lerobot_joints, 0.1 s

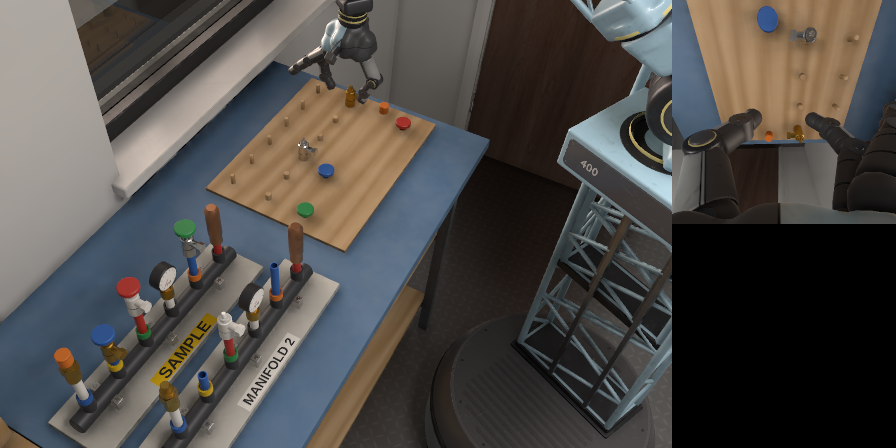R joints 57 48 -23 104 33 33 -34, 240 -642 161, 2 -3 -100, 38 -92 4, 60, tips 0 -43 176, 30 125 157, 0 40 178, -30 123 159. Torso joints 710. Base. Camera 1024 362 1154, -40 -52 -75, -81 59 2
{"j1.pos": 57.0, "j2.pos": 47.7, "j3.pos": -23.3, "j4.pos": 104.2, "j5.pos": 33.4, "j6.pos": 32.9, "j7.pos": -34.1, "grip.pos": 39, "thumb_x.pos": 0.0, "thumb_y.pos": -42.6, "thumb_z.pos": 175.7, "index_x.pos": 30.3, "index_y.pos": 124.9, "index_z.pos": 156.6, "middle_x.pos": 0.0, "middle_y.pos": 40.2, "middle_z.pos": 178.2, "ring_x.pos": -30.3, "ring_y.pos": 122.6, "ring_z.pos": 159.0, "t1.pos": 710.2, "forward.pos": 0.0, "left.pos": 0.0, "turn_left.pos": 0.0}

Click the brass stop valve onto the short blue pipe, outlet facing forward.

{"j1.pos": 62.1, "j2.pos": 50.0, "j3.pos": -22.3, "j4.pos": 100.4, "j5.pos": 32.8, "j6.pos": 33.5, "j7.pos": -37.8, "grip.pos": 40, "thumb_x.pos": 0.0, "thumb_y.pos": -42.5, "thumb_z.pos": 175.9, "index_x.pos": 30.3, "index_y.pos": 125.2, "index_z.pos": 156.2, "middle_x.pos": 0.0, "middle_y.pos": 40.6, "middle_z.pos": 178.3, "ring_x.pos": -30.3, "ring_y.pos": 125.3, "ring_z.pos": 156.3, "t1.pos": 710.2, "forward.pos": 0.0, "left.pos": 0.0, "turn_left.pos": 0.0}
